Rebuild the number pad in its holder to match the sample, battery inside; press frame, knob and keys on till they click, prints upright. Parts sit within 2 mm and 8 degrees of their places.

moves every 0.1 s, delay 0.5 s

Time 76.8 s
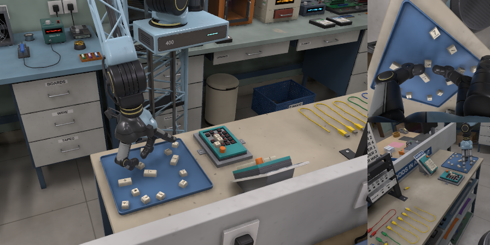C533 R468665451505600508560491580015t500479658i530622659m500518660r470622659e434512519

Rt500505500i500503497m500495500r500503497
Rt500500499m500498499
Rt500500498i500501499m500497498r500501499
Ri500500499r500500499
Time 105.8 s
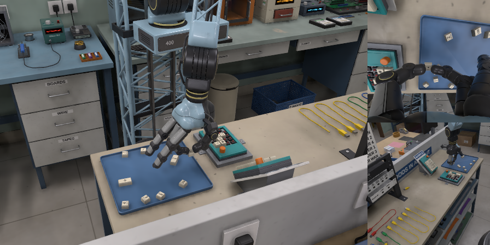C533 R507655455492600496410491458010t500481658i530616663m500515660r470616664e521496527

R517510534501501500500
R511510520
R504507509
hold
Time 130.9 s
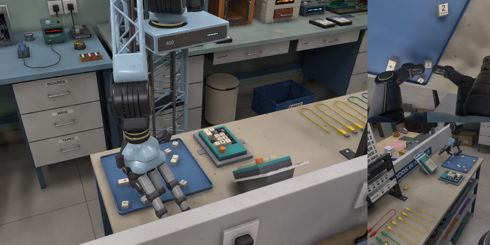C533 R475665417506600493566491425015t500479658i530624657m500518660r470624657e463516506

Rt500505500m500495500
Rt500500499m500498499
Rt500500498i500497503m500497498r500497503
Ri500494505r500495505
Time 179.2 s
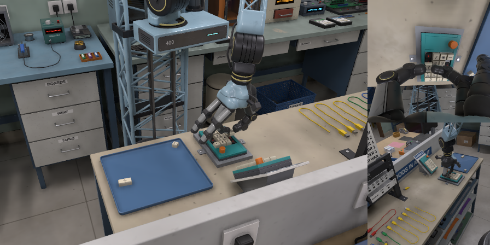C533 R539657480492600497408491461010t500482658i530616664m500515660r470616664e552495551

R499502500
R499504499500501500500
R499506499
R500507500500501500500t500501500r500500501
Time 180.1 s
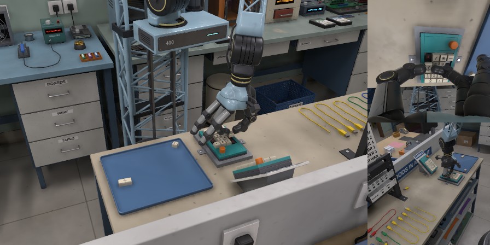C533 R538658480492600497408491462010t500482658i530616664m500515660r470616664e552496549

Ri500506495r500505496
Ri500506495
Rm500502500
hold
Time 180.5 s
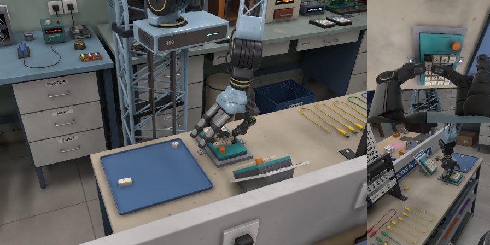C533 R538661480492600497408491462011t500481658i530616664m500516661r470616664e552497548

R500497500
R499494500
R495495498i500501499r500501499
R491498497i500502498m500499500r500502498
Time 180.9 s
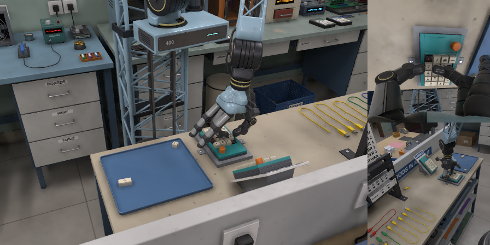C533 R538661480492600497408491462014t500480658i530621660m500518660r470621660e552497548

R489500495i500502498r500502498
R490501496r500502498
R494504497i500501499
R497506499
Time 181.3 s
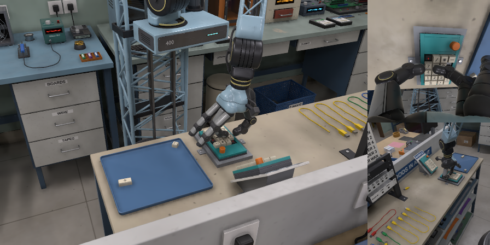C533 R538660480492600497408491462016t500480658i530622659m500519660r470622659e552496549

R499506500i500501500
R499507500
hold
Rt500499502
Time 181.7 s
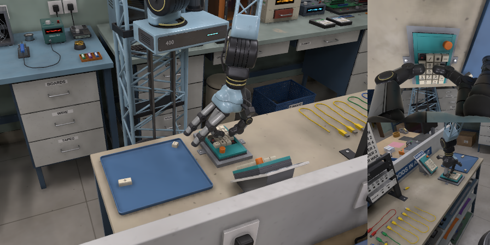C533 R534659478492600497408491462015t500480658i530624657m500518660r470624658e550496547

Rt500498503
hold
R499504500t500498504
R499502500
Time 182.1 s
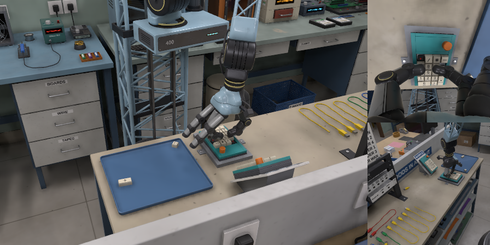C533 R534661478492600497408492462014t500480656i530626656m500518660r470624657e549497545

R498498499499501501500t500498504
R490492494499507501500t500498504
R479486487500513501500
R464485478500523500500t500500499
R452487471500530500500t500501498
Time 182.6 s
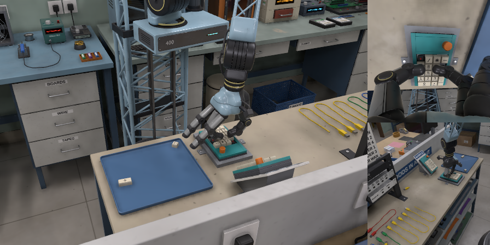C533 R534661478493600497408492462014t500480656i530625657m500518660r470624657e549497545

R446492466500534500500e496517475
R445494466501535500500
R445497466500535500500
R444498466500535500500
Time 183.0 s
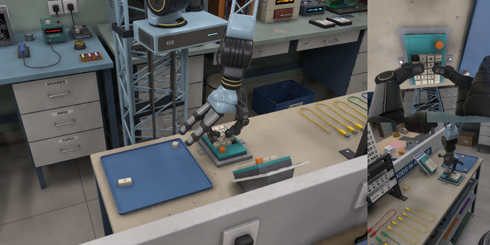C533 R530658475492600497405491471017t500478660i530625657m500518660r470624657e549496546

R444500466500535500500
R444502466500535501500
R445504466500535501500
R445506467499535500500
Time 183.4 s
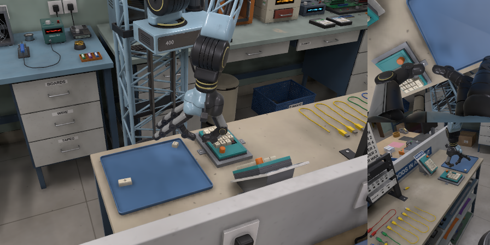C533 R509653463492600502402492517016t500479658i530625657m500518660r470624657e546501537

R446509468499533500500
R451512471499530500500e474536466
R465514479499521500500
R481514488499512500500
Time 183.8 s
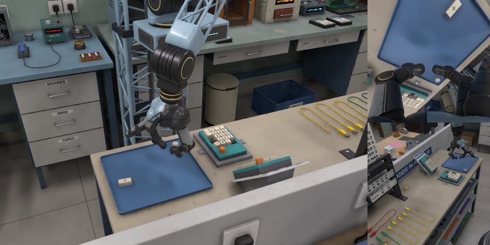C533 R486653449493600506422491562015t500479658i530625657m500518660r470624657e540513522

R492508495499505500500
hold
hold
hold
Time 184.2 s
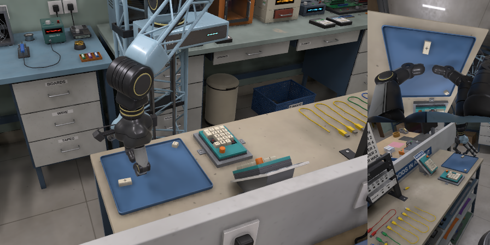C533 R464657436496600509460491591015t500479658i530625657m500518660r470624657e529527507

hold
hold
hold
R500503500
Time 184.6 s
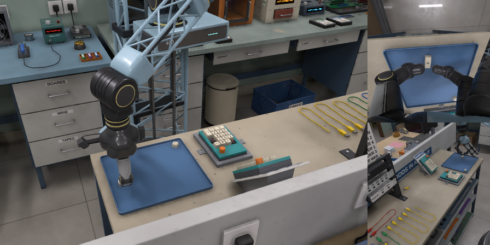C533 R459661433498600509471491595015t500479658i530625657m500518660r470624657e526532502

R500506500
R500510500
R501512500
R501512501
R501509500
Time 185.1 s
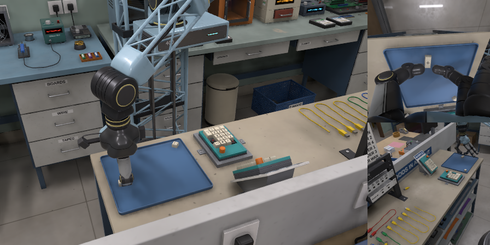C533 R459661433497600508471491595015t500479658i530625657m500518660r470624657e526532502

R500504500
R500502500t500502500m500498500
Rt500505500m500495500
R500501500m500495500
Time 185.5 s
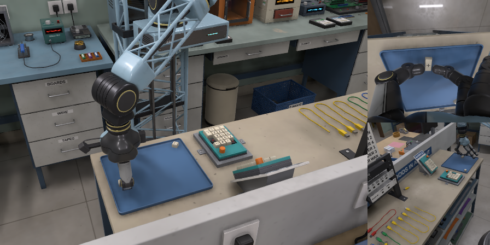C533 R459665433497600508470491595015t500479658i530625657m500518660r470624657e526534501

Rt500505500m500495500
Rt500500499m500499499
Rt500500498i500498502m500497498r500497503
Ri500497503r500495504
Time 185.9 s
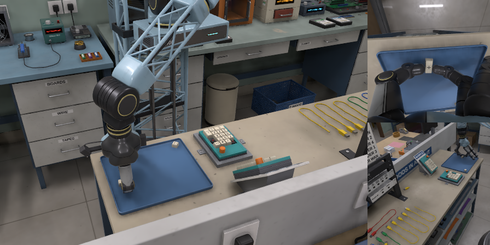C533 R459667433497600508470491595013t500480658i530625657m500516660r470624657e525535501

Ri500496503r500494505
R500497501i500497503m500498499r500494505
R500493501500499500500
R504486503500491500500i500496503
R509482506500481500500i500497502r500498501
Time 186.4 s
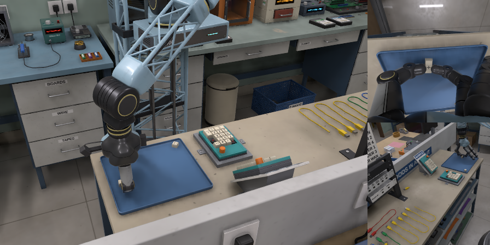C533 R459667433497600508470491595010t500482658i530624657m500515660r470624657e525536501

R516482510500469500500
R520484514500460500500i500498501e509471520
R522488515500456500500
R522490516500455501500
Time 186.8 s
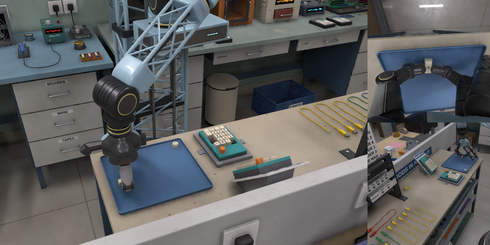C533 R459666433497600508470491595010t500481658i530621661m500515660r470618663e525535501

R522492515500455501500
R522494515500455500500
R522495515501455500500
R521495515500454500500
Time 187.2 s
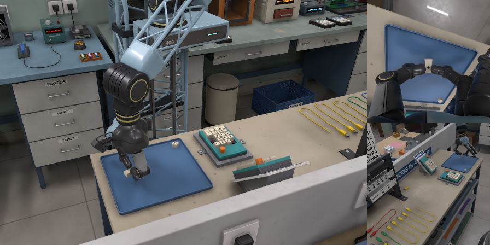C533 R464659437495600506435492576010t500481658i530617663m500515660r470615664e528524507

R521495515500454500500
R521496516500455500500
R521497516500455500500
R522497515500455500500
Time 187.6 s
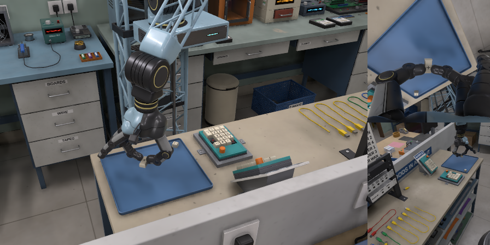C533 R474656443492600501403491521010t500481658i530615664m500515660r470615664e527511516

R521497515500455500500
R521498515501455500500
R520498515501455500500
R520498515500455499500
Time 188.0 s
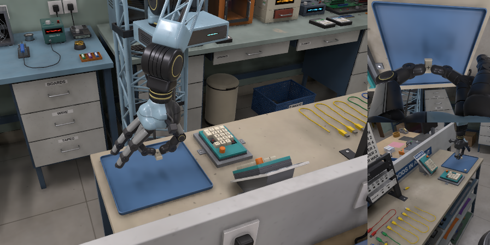C533 R482654449492600496410491457010t500481658i530615664m500515660r470615664e521500523

R520498515500455499500
R520499515501456500500
R521500514501456500500
R521501514500455499500
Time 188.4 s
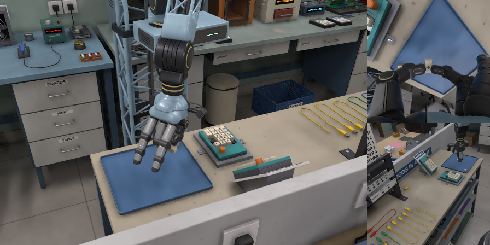C533 R491653455495600492456491411010t500481658i530615664m500515660r470615664e512491528

R520500514500455499500e479496500
R520500514500455499500e482498499
R522501515501455500500e483500498
R521502514501455500500e483502496
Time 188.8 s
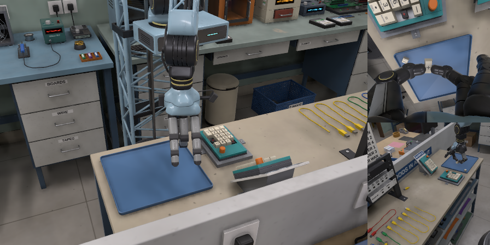C533 R501652462501600491526491404010t500481658i530615664m500515660r470615664e500486531

R520502514500455499500e485503495
R521503514500455499500e486504494
R521505514500457500500
R519506512501460500500
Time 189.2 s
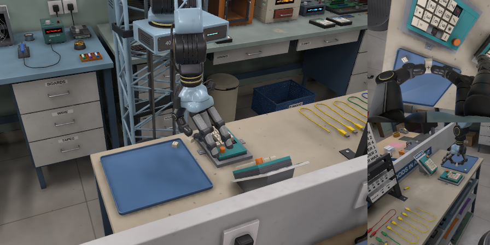C533 R510653468507600494579491440010t500481658i530615664m500515660r470615664e493485531

R515507510501470500500
R509507506500480499500
R505504503500491499500
R501502501
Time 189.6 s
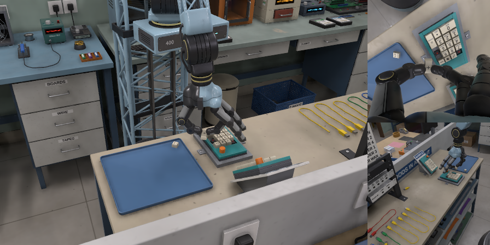C533 R518654473509600499599491493010t500481658i530615664m500515660r470615664e489486530

hold
hold
hold
R500500500500500500500
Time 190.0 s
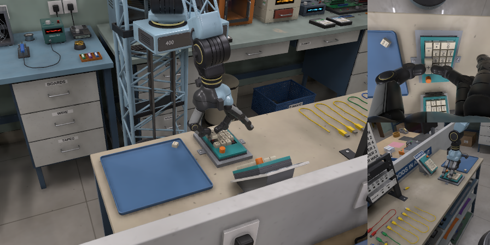C533 R524657477508600503592491539010t500481658i530615664m500515660r470615664e486489526

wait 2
R500501499
R500503499500501500500
R500506499
R500508499500501500500t500501500
R500507499m500499500
R500505499t500499500m500501500
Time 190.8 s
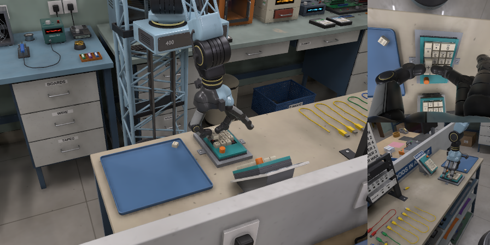C533 R524657477508600503592491539010t500481658i530615664m500515660r470615664e486489526

R500503500
R499502500t500498500m500502500
Ri500504497m500503500r500504497
Ri500507495m500503500r500506495
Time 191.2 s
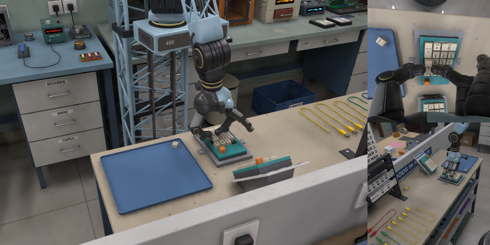C533 R524659477508600503592491538010t500481658i530615664m500515660r470615664e487490525

Ri500507494r500507495
Ri500505496r500506496
Ri500503497
R500497501r500501499
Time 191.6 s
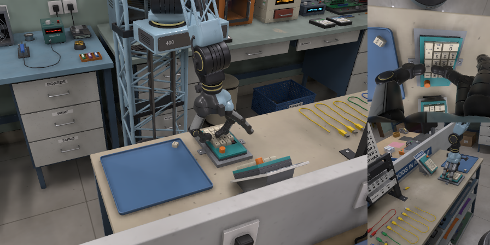C533 R524661476508600503592491538011t500480658i530615664m500515660r470615664e487491523

R501495501
R505495502r500502498
R508498504
R511500505
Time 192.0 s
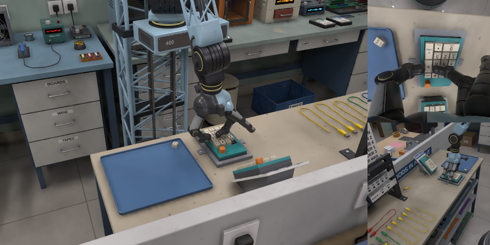C533 R524661476508600503592491538015t500480658i530623658m500518660r470624658e487491523

R510501505
R507503503
R502506501
R500507500
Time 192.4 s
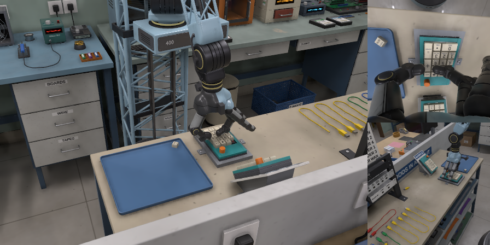C533 R525659477508600503592491538015t500479658i530624657m500518660r470622660e487490524

R500507501
hold
Rt500498503
hold
